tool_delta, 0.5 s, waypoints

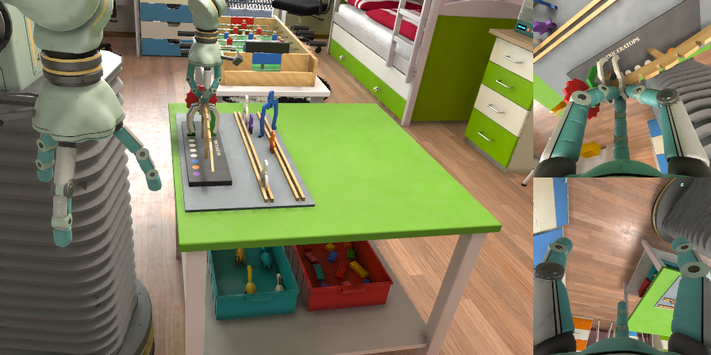R -192 332 493, 0 100 0, 2 0 100, 142, tips 0 -82 147, 71 41 147, -71 41 147. L -129 476 1224, -1 100 0, 23 0 -97, 9, tips 0 15 145, 9 -8 144, -8 -8 144. Base. Camera 650, 4 51 86, 100 -9 0

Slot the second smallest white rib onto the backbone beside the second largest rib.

R500500500 L522474473500500478510t500503501i506499502m493499502 B500500500
